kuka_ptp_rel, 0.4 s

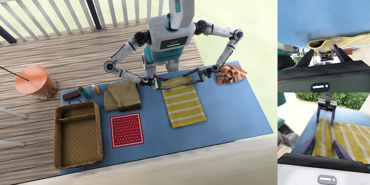R joints 67 64 -108 122 -48 18 -83, 321 -47 26, 4 87 -49, 100 -5 0, 87. L joints 63 72 -100 114 143 -38 -99, 324 120 26, -4 -87 -49, 100 -5 0, 87. Torso joints 330. Base. Camera 850 -400 1296, -37 6 -93, 22 98 -3

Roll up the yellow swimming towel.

R: PTP_REL {A1 0.07, A2 -0.28, A3 -0.31, A4 0.11, A5 -0.32, A6 -0.46, A7 0.33}
R: GRIP(58.0)
L: PTP_REL {A1 -0.20, A2 -0.10, A3 0.00, A4 0.06, A5 -0.09, A6 0.20, A7 0.02}
L: GRIP(58.3)
